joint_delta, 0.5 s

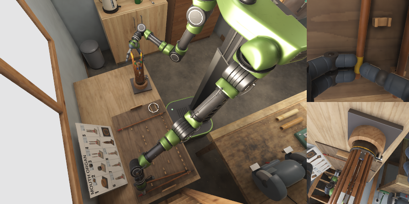R joints 49 7 101 73 -95 144, 463 -378 936, 18 66 -73, -90 -18 -39, 126, tips 0 -75 146, 12 74 147, -12 74 147. L joints 20 40 35 -47 -66 -94, 640 512 768, 0 9 -100, 0 100 9, 3, tips 0 11 129, 12 -9 130, -12 -10 130. Torso joints 626. Base. Camera 559 502 1911, -12 -43 -90, -96 28 0

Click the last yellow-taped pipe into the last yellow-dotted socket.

R501500501501499500500t500501500i500500500m500500500 L501482554511476471497t500497498i500503499m500502499
